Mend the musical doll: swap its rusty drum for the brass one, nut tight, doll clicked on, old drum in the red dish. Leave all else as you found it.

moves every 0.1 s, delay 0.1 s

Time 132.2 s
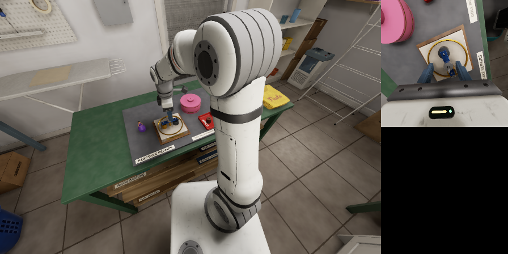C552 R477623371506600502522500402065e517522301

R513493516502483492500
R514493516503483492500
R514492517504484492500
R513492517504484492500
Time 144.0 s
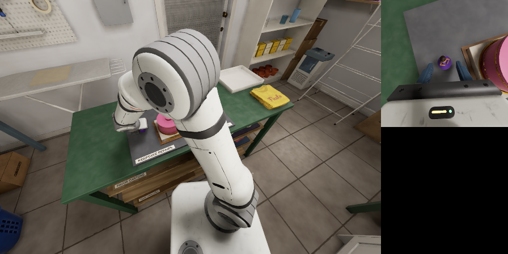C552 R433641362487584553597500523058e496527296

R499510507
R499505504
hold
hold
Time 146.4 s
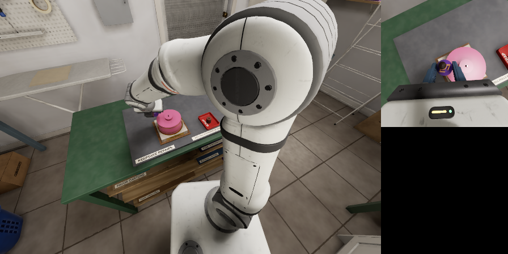C552 R462613367497584555600501505038e523516282

R535494503500507499500
R523502502500505500500
R511509501
R504511501
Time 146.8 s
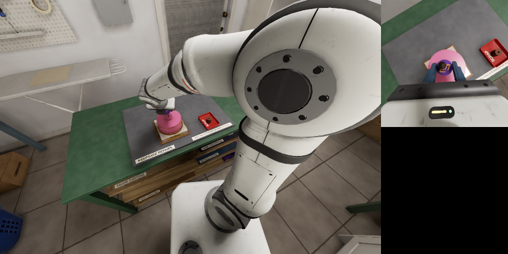C552 R473613369501584555600501497038e527515280

R501509500
hold
hold
hold
hold
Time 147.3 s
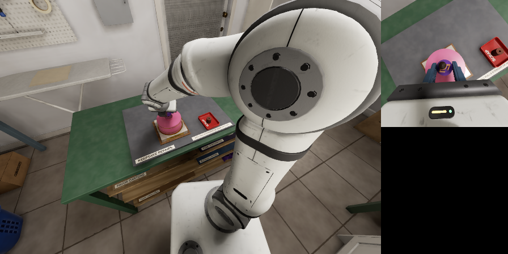C552 R473615369501584555600500497038e527516281

R500502500
R500504500
R500506500
R500506499
R500506499
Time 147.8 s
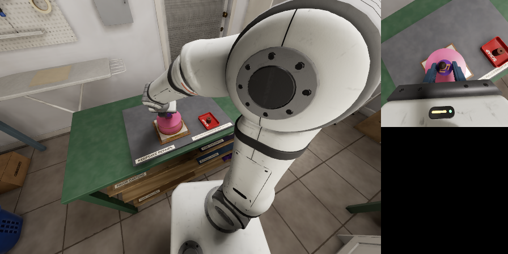C552 R473617369501584555600501497038e526516281

R500506500
R500506500
R500506500
R500505500
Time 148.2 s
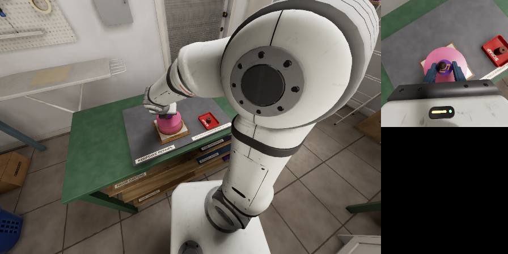C552 R473619369501584555600500497038e525516282

R500505500500500499500
hold
hold
R500501500
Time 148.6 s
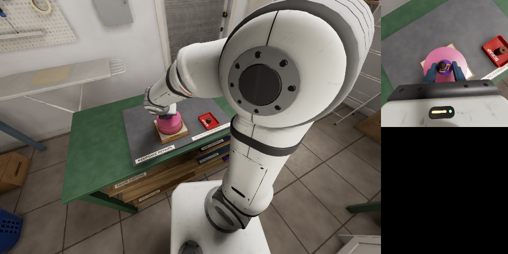C552 R473619369501583555600500497038e524516283

R500498500
hold
hold
hold
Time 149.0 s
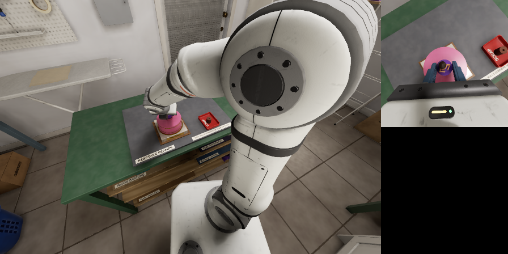C552 R473619368501584555600500497038e525516282

R500499500500500500518
hold
hold
hold
R500496497
